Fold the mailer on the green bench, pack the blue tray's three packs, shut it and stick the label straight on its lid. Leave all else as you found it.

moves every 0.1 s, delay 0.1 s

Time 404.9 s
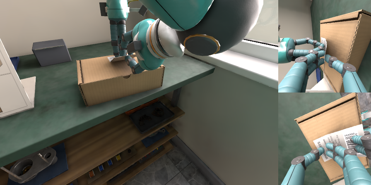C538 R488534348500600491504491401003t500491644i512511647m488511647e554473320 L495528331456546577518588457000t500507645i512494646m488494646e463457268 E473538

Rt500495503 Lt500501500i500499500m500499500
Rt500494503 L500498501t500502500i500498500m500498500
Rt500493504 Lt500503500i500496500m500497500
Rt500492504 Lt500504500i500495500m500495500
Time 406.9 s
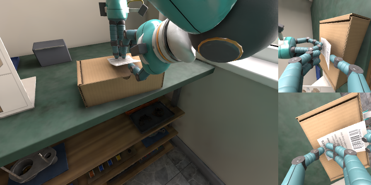C538 R488534348500600491505491401004t500490644i512511646m488511647e554473320 L497528326456546577518589457021t500520644i512481646m488482646e464456268 E473538

Lt500499500
hold
Lt500501501
Lt500502501
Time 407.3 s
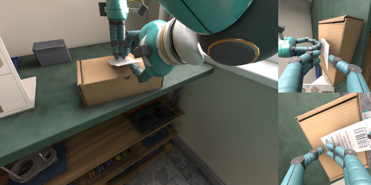C538 R487534348500600491505491401005t500489645i512511647m488511647e554473320 L498528324456546577518588457018t500517644i512481646m488482646e464456268 E473538

Lt500502501
L499501503t500502501
Rt500482505 L499501504t500502501
hold
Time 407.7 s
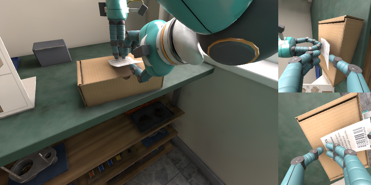C538 R487534348500600491505491401005t500488645i512511647m488511647e554473320 L498528324456546577518588457020t500519645i512481646m488482646e464456268 E473538

hold
Lt500501500
hold
Rt500483506 L499500502t500498499m500501500
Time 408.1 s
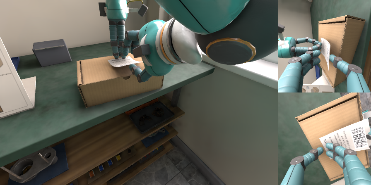C538 R487534348500600491505491401005t500488644i512511647m488511647e554473320 L498528325456546577518588457022t500520646i512481646m488482646e464457268 E473538

L499499504t500494498i500503499m500503499
L498498505t500490497i500506498m500506498
L498498505t500490497i500507498m500507498
L499499504t500492497
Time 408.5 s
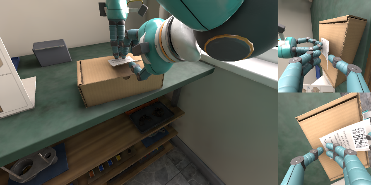C538 R487534348500600491505491401005t500489645i512511647m488511647e554473320 L497527326456546577518588457015t500516644i512484646m488484646e464456268 E473538

Rt500483505 Lt500494498i500505499m500505499
Rt500484505 Li500504499m500504499
Lt500499500i500502500m500502500
Lt500498500i500502500m500502500
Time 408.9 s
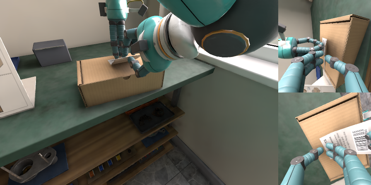C538 R487534348500600491505491401005t500489644i512511647m488511647e554473320 L497526326456546577518588457001t500508642i512490644m488490644e463456268 E473538

Lt500498499
Rt500484506 Lt500496499i500503500m500503500
Lt500495499
Li500503499m500503499
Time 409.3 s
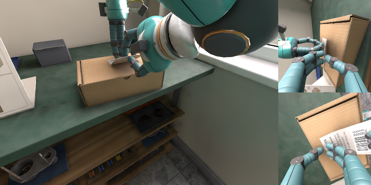C538 R487534348500600491505491401005t500489644i512511646m488511647e554473320 L497526326456546577518588457000t500508642i512491644m488492644e463456268 E473538

Li500504499m500504499
Lt500495498i500505498m500505498
Rt500484506
hold
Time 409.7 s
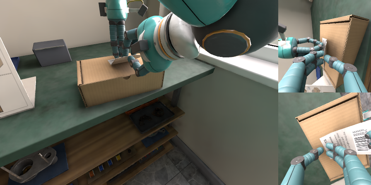C538 R487534348500600491505491401005t500489645i512511647m488511647e554473320 L497526326456546577518588457000t500507643i512492645m488492645e463456268 E473538

hold
R503500501t500485505 Lt500495498i500505499
R505489501498499500500
R517488507499496501500
